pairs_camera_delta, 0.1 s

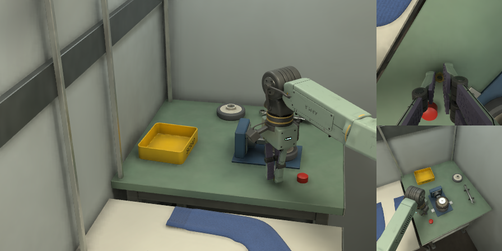R 220 120 1375, 3 89 46, -37 -42 83, 11. Camera 766, -3 -89 -45

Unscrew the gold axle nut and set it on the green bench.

position x=+1 y=+8 z=+4 rotation rx=+0.1 ry=+0.1 rz=+0.0 grip=-11
